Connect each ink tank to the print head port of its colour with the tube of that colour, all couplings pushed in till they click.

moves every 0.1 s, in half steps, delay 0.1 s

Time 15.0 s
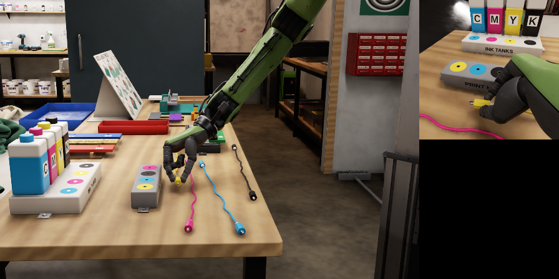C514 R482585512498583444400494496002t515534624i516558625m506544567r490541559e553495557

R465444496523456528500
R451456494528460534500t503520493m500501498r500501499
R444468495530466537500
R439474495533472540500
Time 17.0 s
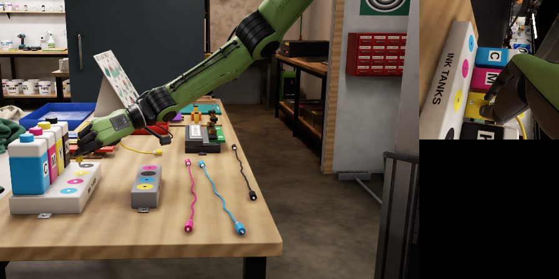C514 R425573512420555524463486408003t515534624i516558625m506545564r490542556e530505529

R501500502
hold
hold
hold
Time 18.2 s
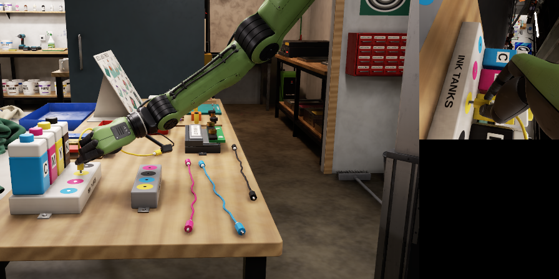C514 R426577511420555526462488408002t515535624i516558625m506545563r490543555e529506525

R500508503490502503500
R501510504486502505500
R501512502488502504500
R503512500493502500500
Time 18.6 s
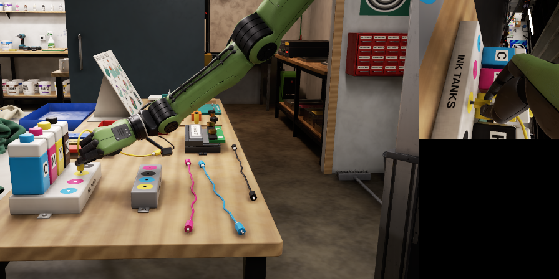C514 R426578512419554523461481410002t514535624i516559625m506545563r490543555e527506521

hold
hold
hold
hold
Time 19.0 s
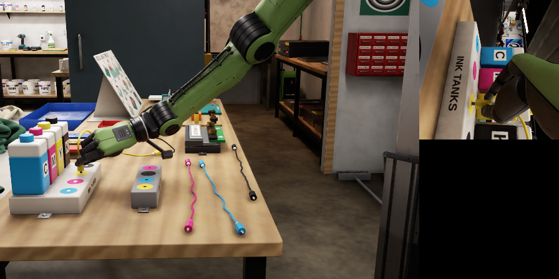C514 R426578512419554522461478411001t513535624i516559625m506545563r490543555e525506519

R502512503494504499500t508531486i506469485
R504516502488506501500t509534483i507467482
R506520501489508498500i507466481
R504520499491510494500
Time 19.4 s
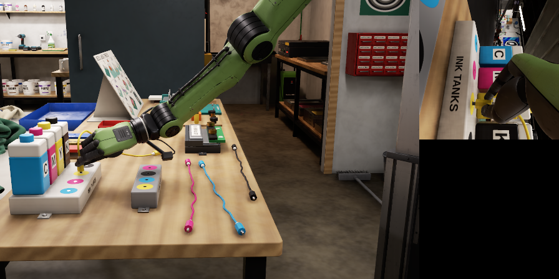C514 R426578512419554521460474412001t512536624i516559626m506545563r490543555e523506515

R504518502492508493500
R504516502496504495500t512532484
hold
Rt514532484i507465481
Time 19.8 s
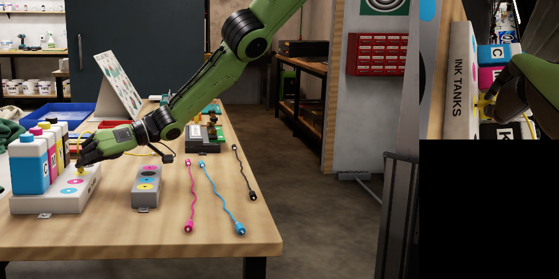C514 R426579511420556522456469416000t509538623i516559626m506545563r490543555e520504511

Rt513529486i506468483
R504512505503498498500t506514496i502484495
R502508503507496500500t500499500i500501500
R501506504510494500500t500498500i500501500
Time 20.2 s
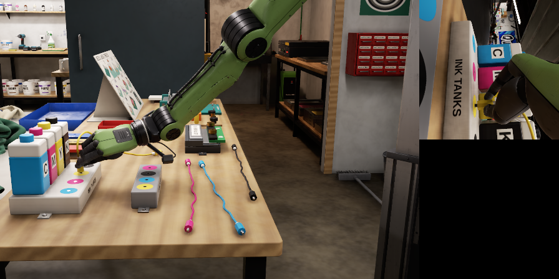C514 R426579511420556521456470415000t509538623i516560626m506545563r490543555e520505511

R500502503513494498500t501497500i500502499
R497496500513494498500t501496500i500503499
R500494497512496496500
R498490497520498493500
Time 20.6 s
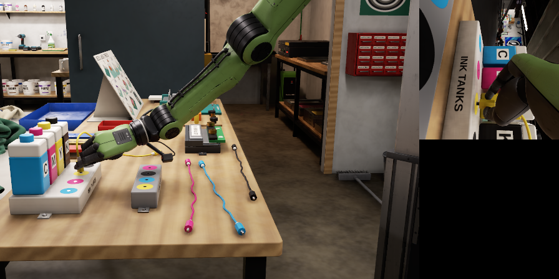C514 R426580512419555523460478411005t509534623i516563625m506545563r490543555e525506517

R498484497534498489500t502498500m500500502r500499503
R499476498533498490500t504498501i500499500m500497504r500499505
R503474500m500499507r500499505
R501480502t503499501m500500505r500499505
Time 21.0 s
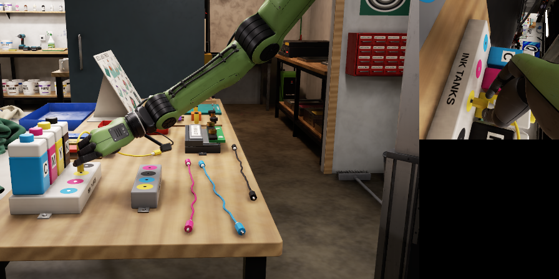C514 R426577512422554532460497408008t511531623i516565625m507544565r490542558e530506526

R500492500m500500503r500499505
Rt502500500m500500502r500499504
Rt501500500m500500502r500499503
Rm500500502
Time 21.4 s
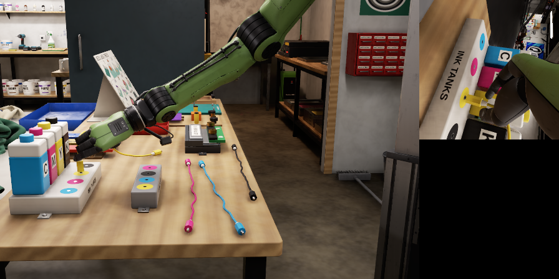C514 R426574512423554533460499408008t514530624i516564625m507543570r490541564e531505529

Rm500500502
Rm500500502
Rm500500502
R500502497m500500502
hold
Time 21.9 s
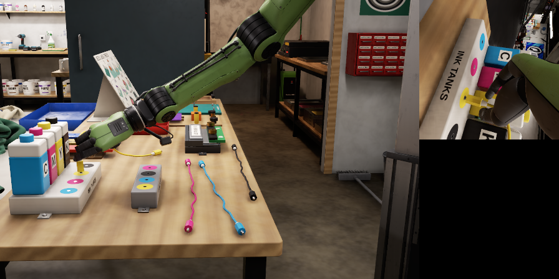C514 R426574512423554533460499408008t515530624i516564625m507543573r490540566e531505529

R500500500
hold
Rt501504500i500496500
R498498501
R494498502500502500500i500496500
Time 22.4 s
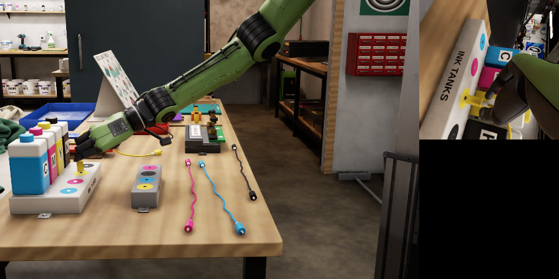C514 R426574512423554533460499408005t515532624i516562625m507543574r490540566e531505528

Rt500501500
Rt500503499i500496499m500500499
Rt500502500i500498500m499500500
Rt500502500i500498500
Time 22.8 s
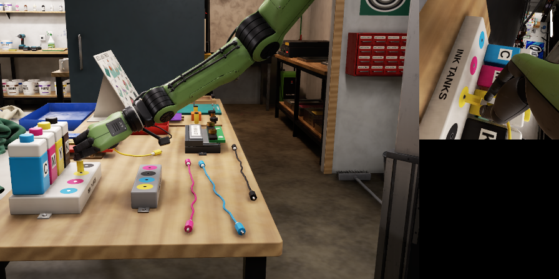C514 R425574512423554533460499409000t515535624i516558625m507543574r490540566e530505528

Rt500505498i501494498m500500498r500500498
Rt501510497i502490496m500500497r500500497
Rm500500497
Rm500500497r500500497
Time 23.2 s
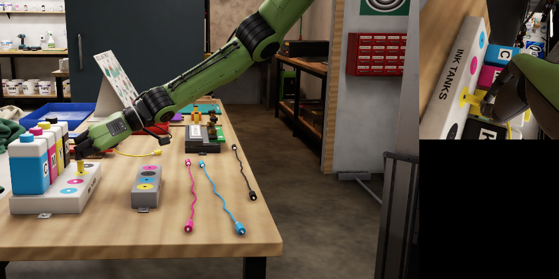C514 R425574512423554533460499409000t515537623i516555624m506543572r490540564e530505528

Rm500500497r500500497
Rm500500497
R502504499m500500497r500500497
hold
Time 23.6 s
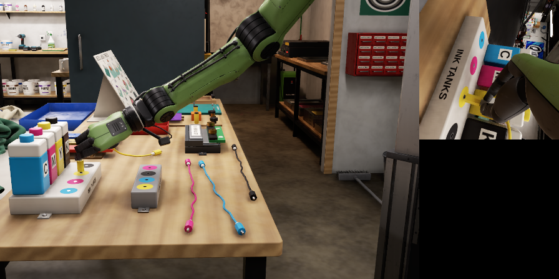C514 R425574512423554533460499409000t515538623i517555624m506543568r490540560e530505528

R503506498m500500497r500501497
R504506499500498500500
R506508501497498500500m500500497
R505510504496498501500m500501498r500501499
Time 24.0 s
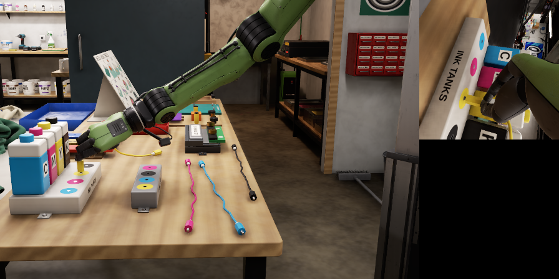C514 R425574512422554532461498408000t515538623i517556624m506544565r490541557e530506528

R506514505493498500500
R505516506491500502500
R505518506490500503500m500501499r500501499
R505516504493500500500
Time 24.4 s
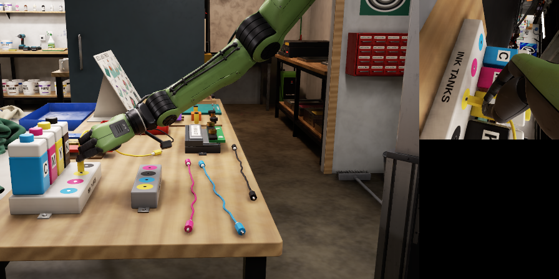C514 R426575512421554529462492408000t512538623i516556624m506545563r490542556e530506527

hold
hold
hold
hold
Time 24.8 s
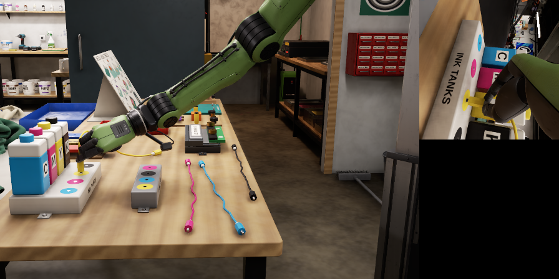C514 R426576512420554527462489408000t512538623i516556624m506545563r490543556e529506525

R505518506496502498500t504513495i502485494m500500501r500500501
R505522506493502500500t505519492i504480491
R506526508488502501500t505519492i504479491
R509530508486504501500
R510530510t506516494i504480492m500500499r500500499
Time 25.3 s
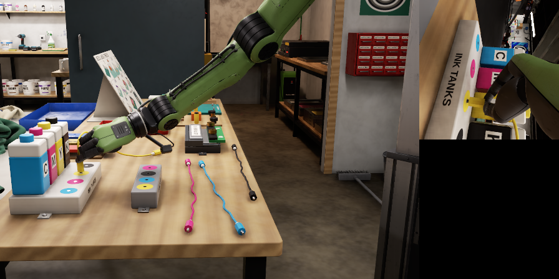C514 R426576512419553524462484409000t511540622i516556624m506545563r490543556e527506522

Rt506510497i503484494m500499500r499500500
Rt505505499i502488496m500499501r500500501
hold
Rt505500501i501492498m500500503r500499503
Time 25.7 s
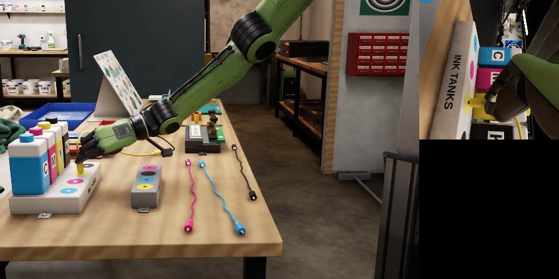C514 R426577512418553522462479410000t510542622i516558625m506545563r490543556e525506520

Rm500499504r500498503
R507520510499502496500
R508522511498502497500m500500503r500499502
R507524510498504497500r500500502
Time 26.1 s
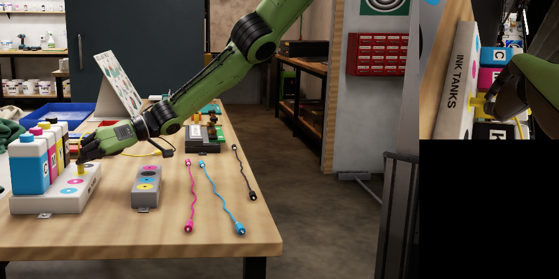C514 R427577512418553522462478410000t511541622i515560626m506543567r490541560e526506519

R507524510499504496500
hold
hold
R498514507514500489500
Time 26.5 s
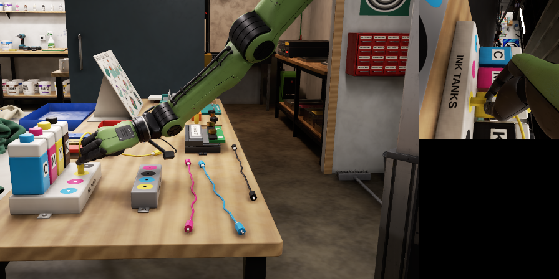C514 R427578513418553521461476411000t512542622i515561626m507544569r490541562e524506518

R496500501528498487500t504498501i501492498m500500501r500500501
R500488497532496486500t503491501i500500499m500500502r500499502
R519478496521488492500t502486501i500508499r500499504
R542466496509480496500t500487501i499510500m500500502
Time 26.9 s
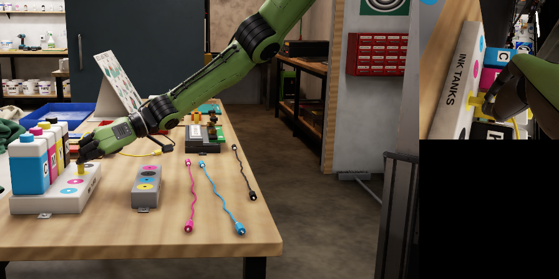C514 R426577512421554528462491408000t514538623i516559626m507544570r490541563e530506526

R561452505503482490500t500491501m500500502
R562444516503494480500m500500502
R545452534505516474500i500501500m500500502
R525464551507536472500
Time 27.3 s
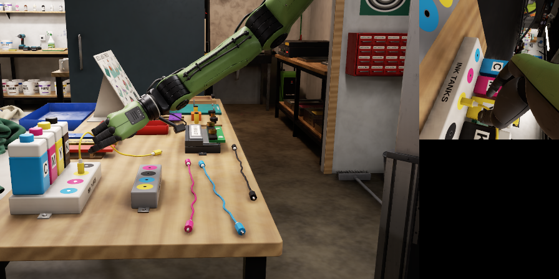C514 R437568513423559523470499405016t515525625i515568626m507544573r490540566e537498546

R514470559508552477500
R512470563505560484500
R512470563506562491500
R513472565505564496500
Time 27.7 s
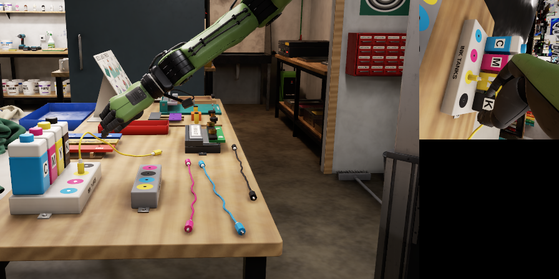C514 R442561526446569548442510419017t515525625i515569626m507544574r490540566e534485555

R512474566504564502500
R510474567505564506500
R507472567504564509500
R510472567504562512500
